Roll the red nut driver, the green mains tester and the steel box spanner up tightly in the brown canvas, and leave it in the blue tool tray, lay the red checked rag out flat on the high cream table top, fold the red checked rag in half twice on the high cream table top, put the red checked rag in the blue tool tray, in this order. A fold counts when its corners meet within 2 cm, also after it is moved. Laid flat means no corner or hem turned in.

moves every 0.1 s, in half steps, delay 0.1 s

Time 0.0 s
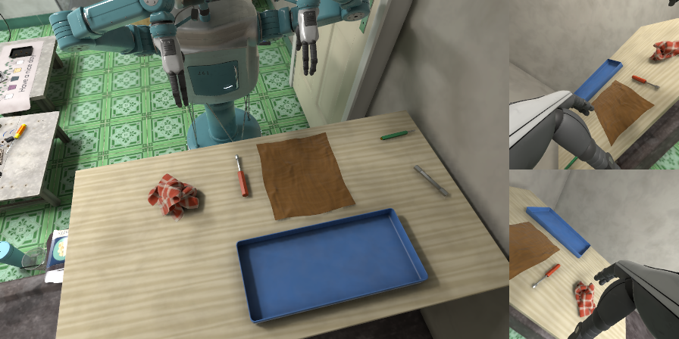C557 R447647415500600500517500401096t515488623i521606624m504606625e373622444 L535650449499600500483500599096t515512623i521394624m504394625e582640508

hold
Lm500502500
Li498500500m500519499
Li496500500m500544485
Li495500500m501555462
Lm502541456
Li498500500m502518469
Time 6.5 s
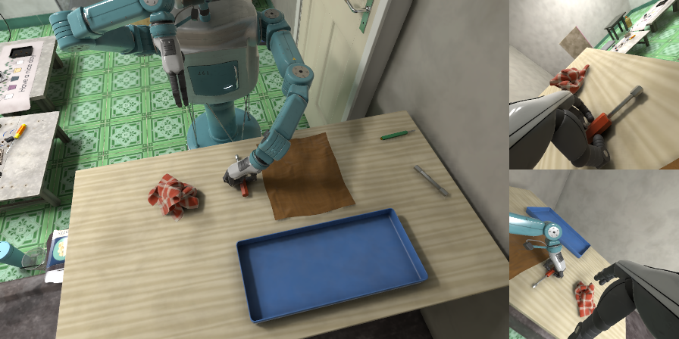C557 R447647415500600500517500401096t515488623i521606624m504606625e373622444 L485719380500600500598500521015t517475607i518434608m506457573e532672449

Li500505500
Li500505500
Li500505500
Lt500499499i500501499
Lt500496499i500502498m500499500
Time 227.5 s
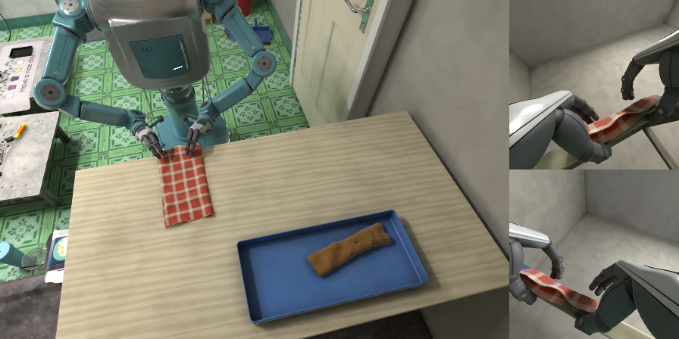C557 R414717408559543432511412454048t515511625i521574625m504574625e325678443 L439720412476543413490588547044t514485625i521425626m504426625e506690493

R496494512504500500500t500512499i499497499m500499499 L494482524504500500500t502486498i500506499m500502499
R497494510506500501500t500511499i500495499 L495486518506500501500i500507499
R499492506508500502500t500501500i500498501m500497501 L499484511508500502500t501490498i500506499m500504499
R501490503510500503500t500503501i500498501m500497501 L500486504510500503500t499503501i500500501m500501501e511482497
R501490498510500503500m500496501 L500488500510500503500t499504502i500498501m500499501
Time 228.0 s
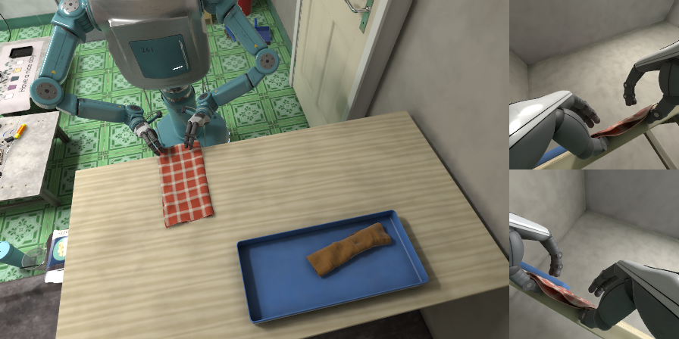C557 R414715411558547434511415449034t515522624i521570625m504572625e323676443 L438716417476547415489585551027t516472623i521432624m504429624e509688495

R501492494510500503500t500504500m500497500 L501492498510500503500t500498500i500503500m500501500
R501498494508500502500t500505499i500496499m500498499 L501494498508500502500t500501500i500501500m500501500
R502498496506500501500t500502500i501500500m500499500 L501496498506500501500t500495499i500505499m500503499
Ri500501500 Lt499502501i500499501m500501501
R500500500 Lt500499500i500501500m499500500
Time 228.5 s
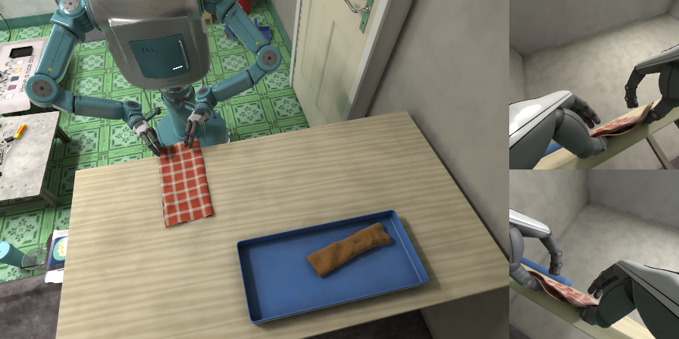C557 R414714410557553438513419443027t516526624i521566625m504568625e321673442 L438714417475553419487581557027t516474624i521433625m504430625e511685495

Lt500502501i500497501m500501501
Li500498500m500501500
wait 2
Rt500504500i500498500m500497500 Lt500496500i500504500m500503500
R499500502t500506500i500495500m500495500 L499500502t500494500i500506500m500505500
R498500504m500495500 Lt500494500m500505500
R498500504502500501500t500505500i500495500m500494500e502494496 L498502504503500499500t500495500i500506500m500505500
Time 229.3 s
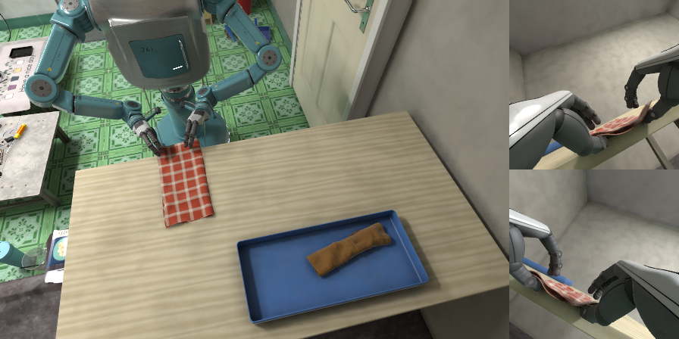C557 R414714410557554438513419442023t516528625i521566625m504566626e321673443 L438714417475553419487581558022t515472625i521435626m504434625e511685495

R500502504504500500500t499505500i500495500m500494500 L498502504504500500500t500495500i500506500m500505500
R501502503504500500500t499505500i500495500m500494500 L501502503t500495500i500506500m500505500
R500504504504500500500t500505500i500495500m500494500 L501502503504500502500t500495500i500506500m500505500
R498504504504500502500t500506500i500495500m500494500 L498504504t500495500i500506500m500505500
R498506504504500502500t500506500i500495500m500494500 L498506504504500500500t500495500i500506500m500505500
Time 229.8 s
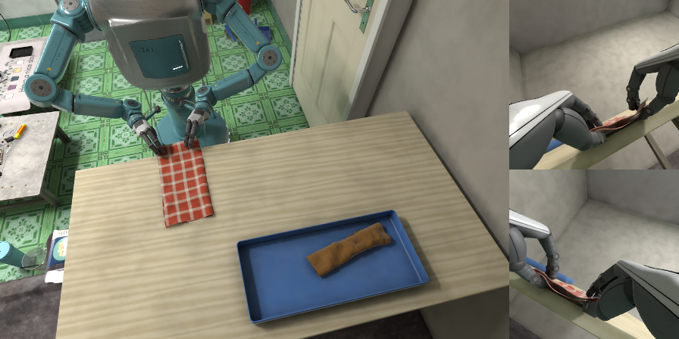C557 R414714411557555439513421440007t515536625i521559625m504557626e321673442 L437715418474555421487579560006t516464625i521443626m504442626e511685495

R499504502504500502500t500506500i500494500m500494500 L499506502504500500500t500494500i500507499m500506500
R499504502504500500500t500507499i500494500m500493499 L501504503504500500500t499493499i500507498m500506499
R500500500506500501500t500508499i500493499m500497498 L500498500506500501500t499494499m500507499
R500488496516500504500t500505498i500495498m500495497 L501486494516500504500t500493498m500503498
R504472488526500507500t501514496i499492497m500492497 L503470486526500507500t501484495i498511496m500505497
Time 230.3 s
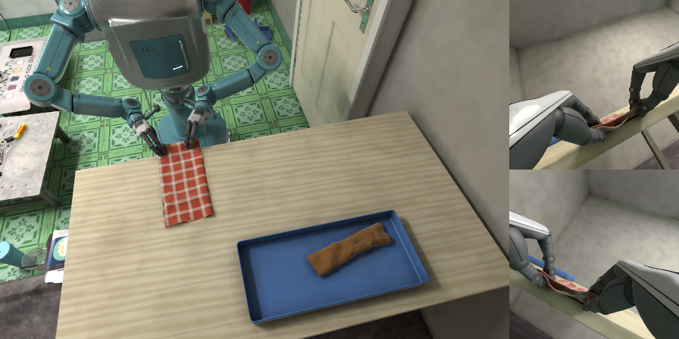C557 R414715412556558442514423437000t515538626i521553626m504553628e321672442 L437716419474559423486576563000t515463626i522447626m504447627e511685495

R507460483532500508500t502521492i499488495m501490496e489440487 L505462482532500508500t502477491i498516493m501507495e516448479
R507460483537500508500t502527489i499486494m501490495e491432486 L503460481535500507500t502475490i498518493m501509496
R505464482537500508500e492434489 L503464481537500508500m501509495
R502470483537500508500t502528490m500490495e495438493 L504472484538500509500
R502474483538500509500 L504476484538500509500
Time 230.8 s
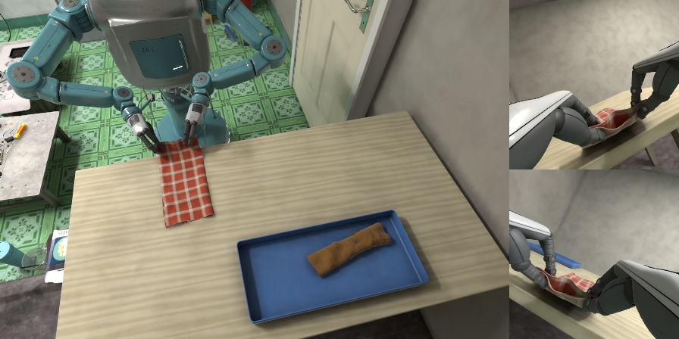C557 R415708408552576460518445419000t515537626i524548625m504550626e318658439 L438707415470575442482555581000t514462626i518448626m504447626e515673490

R503476481538500509500 L505478482538500509500
R505478482537500511500 L503480481539500507500
R506480480536500510500 L506480480537500506500
R505480482537502508500t501526490e519438499 L505480482535500507500e494446481
R504482484533502506500e520442501 L503482486532500508500e492452485
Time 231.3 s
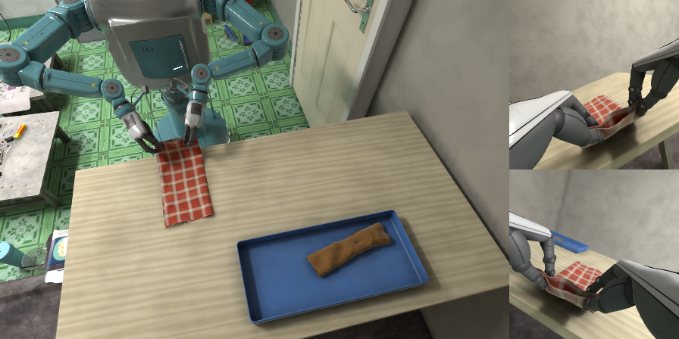C557 R416702405546588488522476405000t516539626i526550626m502549626e319643438 L439702411464588470479524595000t513462625i516448626m504448626e515660485

R501488489520500504500 L502488492521500507500e494470490
hold
L500502500
hold
hold
